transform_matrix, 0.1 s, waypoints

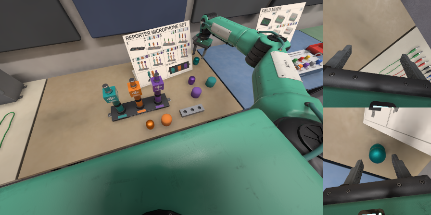R 740 -498 76, 0 -1 -100, 85 53 -1, 64. L 448 459 297, -1 0 -100, -60 80 1, 110. Base. Camera 119 -20 567, 48 -15 -86, -30 -95 0
right matrix: -0.526 0.850 -0.002 0.740 0.850 0.526 -0.006 -0.498 -0.004 -0.005 -1.000 0.076; gripper: 0.064
left matrix: -0.797 -0.604 -0.011 0.448 -0.604 0.797 0.003 0.459 0.007 0.009 -1.000 0.297; gripper: 0.110
base: 0.000 0.000 0.000

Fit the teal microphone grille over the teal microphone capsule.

right matrix: -0.490 0.872 0.002 0.739 0.872 0.490 -0.007 -0.499 -0.007 -0.002 -1.000 0.040
left matrix: -0.800 -0.601 -0.006 0.448 -0.601 0.800 -0.005 0.459 0.008 0.000 -1.000 0.297
base: 0.000 -0.001 0.001
